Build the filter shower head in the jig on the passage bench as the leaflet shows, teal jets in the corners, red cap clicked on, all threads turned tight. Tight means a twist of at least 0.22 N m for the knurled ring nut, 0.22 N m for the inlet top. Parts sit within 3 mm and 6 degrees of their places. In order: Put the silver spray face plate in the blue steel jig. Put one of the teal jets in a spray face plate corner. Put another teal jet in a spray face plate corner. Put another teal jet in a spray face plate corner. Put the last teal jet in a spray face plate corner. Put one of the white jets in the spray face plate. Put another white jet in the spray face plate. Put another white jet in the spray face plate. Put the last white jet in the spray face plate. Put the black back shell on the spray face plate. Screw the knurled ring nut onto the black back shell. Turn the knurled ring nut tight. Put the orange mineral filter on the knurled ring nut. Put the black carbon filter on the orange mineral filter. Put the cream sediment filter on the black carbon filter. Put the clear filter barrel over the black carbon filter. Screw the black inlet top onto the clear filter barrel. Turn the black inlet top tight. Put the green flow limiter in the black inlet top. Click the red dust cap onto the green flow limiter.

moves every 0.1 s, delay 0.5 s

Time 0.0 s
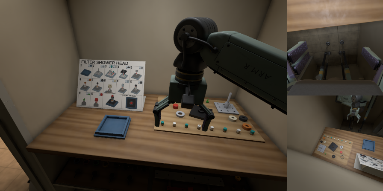C530 R527571328500600500597500477120e582543264 E514529

hold
B504499501
B513498504
B527497508
B540495511
B550493513
B556492515
B560492517
B561492518
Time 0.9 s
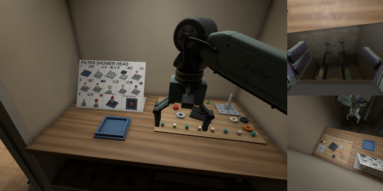C529 R527570328500600501597500477120e582543265 E514529

B560493517
B555493515
B547494513
B536495511
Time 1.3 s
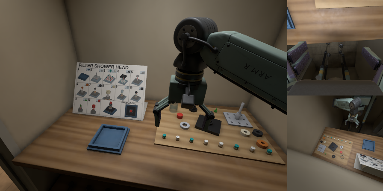C530 R527571328500600500597500477120e581543261 E514529

B523497507
B510498503
hold
hold
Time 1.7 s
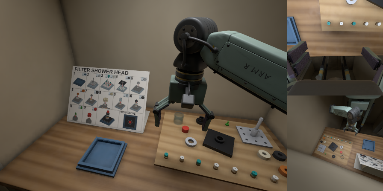C530 R527571328500600500597500477120e582543264 E514529

hold
hold
hold
hold
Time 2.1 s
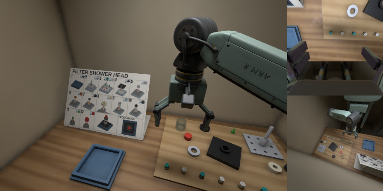C530 R527571328500600500597500477120e582543264 E514529

E493506
E473523
E449544
E435556
E442550
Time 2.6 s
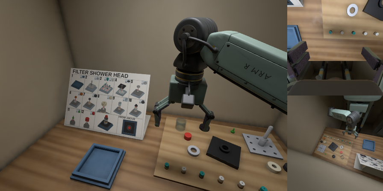C530 R527571328500600500597500477120e582543264 E514529

hold
hold
hold
hold
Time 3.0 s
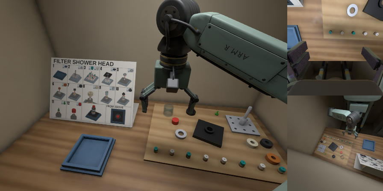C538 R510567331500600500600500494120e574540278 E504537

hold
hold
hold
R509501505500501500460
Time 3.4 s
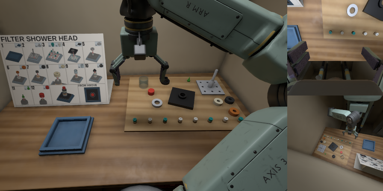C544 R497565332500600500600500506120e567537288 E497543

R519502512500503500460
R532503519500505500460
R542504525500507500460
R550505530500508500460e510510492
R552505532500508499460e508508493
R554505533501508499460e505506496
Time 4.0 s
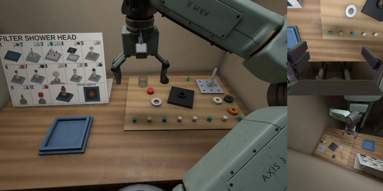C544 R500565335500600500600500504115e569539287 E497543

R552505532501508499460e501495493
R554505532501509499460e499492495
R555504533501509499464e497498503
R553505533501508499500e496503511
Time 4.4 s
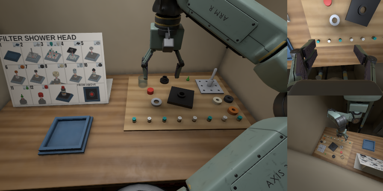C544 R520567347499600499600500493081e573544285 E497543

R553505533501508499500
R553504533501509499500
R553505533501509499500
R551507532501508499500
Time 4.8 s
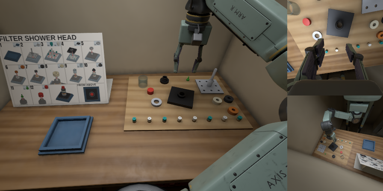C544 R543569362499600499598501481044e573543284 E497543

R547508530501508499500
R536514523501506498500
R522521514501503498500
R511519507
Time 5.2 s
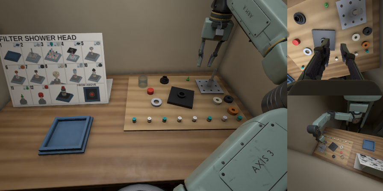C544 R563571374499600499595501470027e570545290 E497543

R504512504
R500506501
R499502500
hold
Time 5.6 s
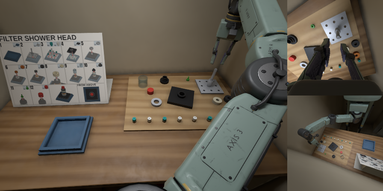C544 R581578385499600499592501460027e561548304 E497543

hold
R501508501
R501517501
R501524500
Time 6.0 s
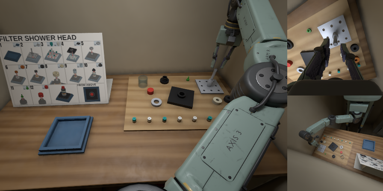C544 R582581386500600500592500460027e562550303 E497543

R501526500
R500524500
R500521500
R500512500
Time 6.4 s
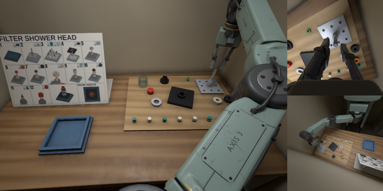C544 R582585387500600500592500460027e564552303 E497543

R500503500
hold
hold
R500500500500500500481
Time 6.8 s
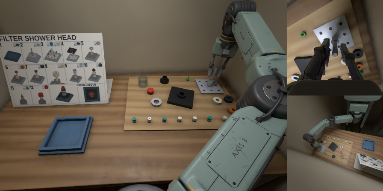C544 R583594386500600500592500460027e567556301 E497543

hold
hold
hold
hold
hold
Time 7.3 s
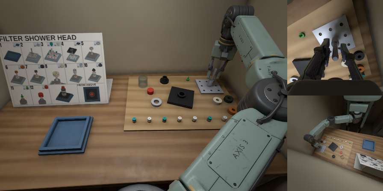C544 R583596387500600500592500460026e568557300 E497543

R500499500
R500494500500500500495
R499487499
R495478498
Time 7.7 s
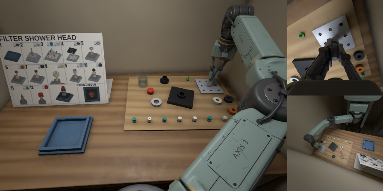C544 R583596387500600500592500460011e568557300 E497543

R487472495
R471474487
R455481480
R446490476
R444496475
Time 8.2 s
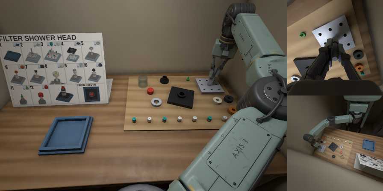C544 R582593386500600500592500460011e568556300 E497543

R442499475499499501500
R443499475
R442499474
R441498474500499501500
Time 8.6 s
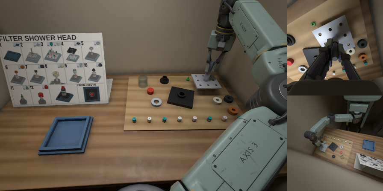C544 R568583380501600501592499460011e571550293 E497543

R442498474e496492500
R441499474e494490502
R442499475e491490507
R442498475499499501500e489489510
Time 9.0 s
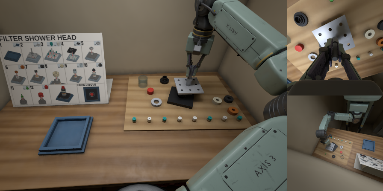C544 R544582369501600501592499461011e573549288 E497543

R441499475e486489513
R441499475e483487514
R441499475e481493520
R442498475500499501500e479501528
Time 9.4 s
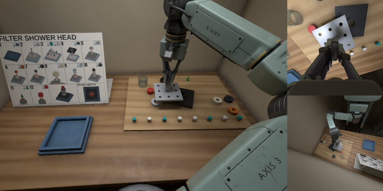C544 R519582357501600501592499462010e571544288 E497543

R442499475e476499528
R442499475e470502533
R442498474499499501500e465500532
R443499475e461501532
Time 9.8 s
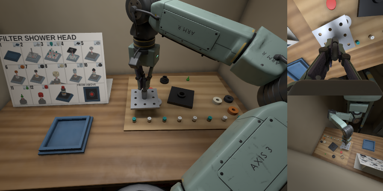C544 R494581346501600501593499462010e564539295 E497543

R443499475e456500531
R442499475500499501500e452504531
R443500476e449504527
R447503477e451499519
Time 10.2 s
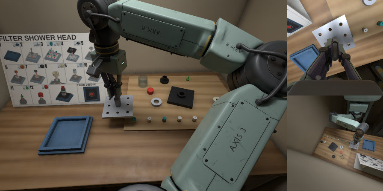C544 R469581335501600501593500463010e551539308 E497543

R462511483
R477519489e479511512
R490518496e490519512
R497512500e497517509
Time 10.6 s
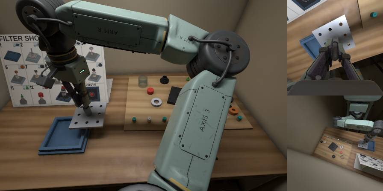C544 R445581323500600500594500465010e529540321 E497543

R500505500
hold
hold
hold
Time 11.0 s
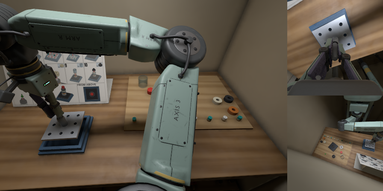C544 R430586317500600500594500465010e518543326 E497543

R501504500500501500500
R501509500500502500500
R501511500
R500509500
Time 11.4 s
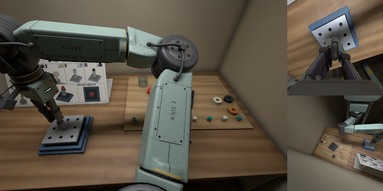C544 R430589317500600500594500465010e518545327 E497543

R500509500
R500509500
R500505500
hold
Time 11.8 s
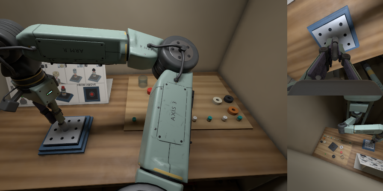C544 R430592317500600500593500463010e519547327 E497543

hold
R500501500500500500516
hold
hold
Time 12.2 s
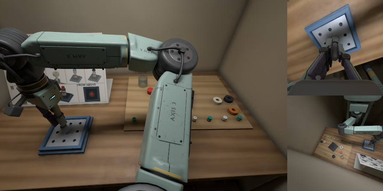C544 R430595317500600500593500463010e519548328 E497543

hold
hold
hold
R500497500
R500491500
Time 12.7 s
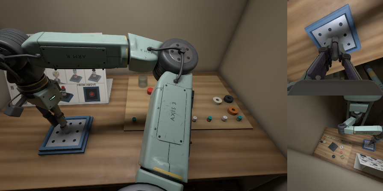C544 R430595316500600500593500463018e519548328 E497543

R500483500
R500473500
R501462500
R503451501
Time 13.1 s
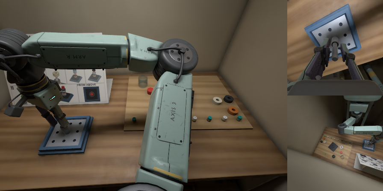C544 R430595316500600500593500463027e519548328 E497543

R515457503500497500500
R535475508500493499500
R550500512500491499500
R555516514500490500500e553521489
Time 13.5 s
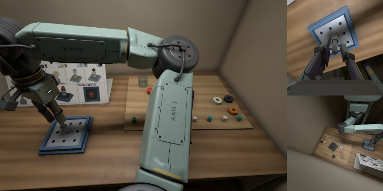C544 R430586317500600500593500463027e518543326 E497543

R555525513500490500500e556518481
R555528512500490499500e556511472
R555528512500490499500e553512469
R554527512500490499500e550511465
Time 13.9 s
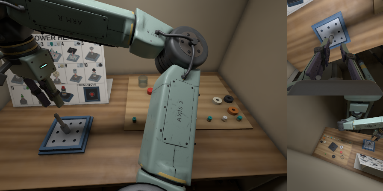C544 R440571319500600500595500469027e528543323 E497543

R551528512500490499500e544507462
R551529511500490499500e539510462
R541529509500492500500e530505465
R526529506500496500500e519504476
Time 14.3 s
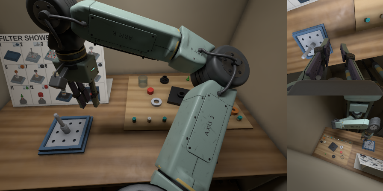C544 R464581325499600500599501484027e552549312 E497543

R512524503e508505490
R504517501
R500508500
hold
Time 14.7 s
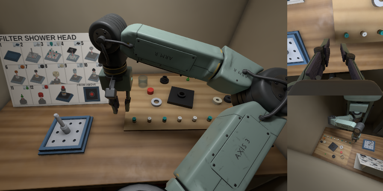C544 R483592329500600500600500497027e566553301 E497543

R500500500500499500500
R500500500
hold
R500502500500500500497
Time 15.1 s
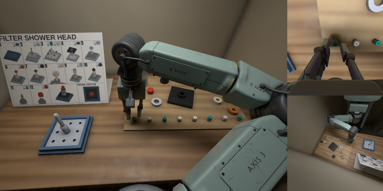C544 R491603331500600500600500500027e572555294 E497543

R500506500
R500509500
R500510500
R500507500
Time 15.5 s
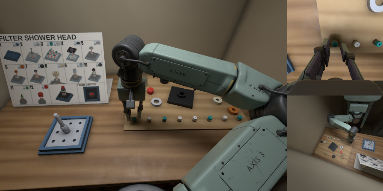C544 R491603331500600500600500501027e572556294 E497543

hold
hold
hold
R500500500500500500487
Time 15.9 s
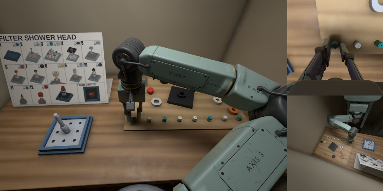C544 R490606331500600500600500501024e572557294 E497543

hold
hold
hold
hold
hold
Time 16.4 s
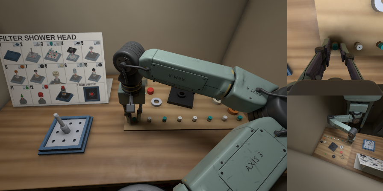C544 R490607331500600500600500501024e573557294 E497543

R500496500500500500496
R500487500
R495479501
R486475504
R471479509500499499500
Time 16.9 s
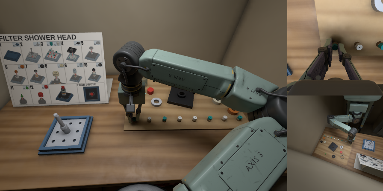C544 R490607331500600500600500501014e573557294 E497543

R455488514500498499500
R444496516500497500500
R441499514500497501500
R440499508501497501500e451488532
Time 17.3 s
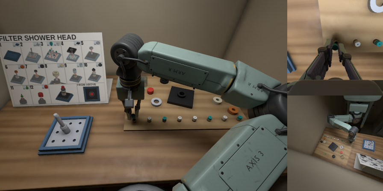C544 R488599332500600500600500501014e570553296 E497543

R439499501501497501500
R441499492501497501500e451502528
R442500484500497501500e450509527
R444501479500497501500e450503520
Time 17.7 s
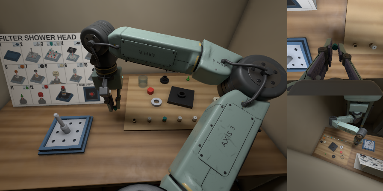C544 R469596337501600499600499504014e557548308 E497543

R447502476e452496513
R456507478501498501500
R472516487
R486520494
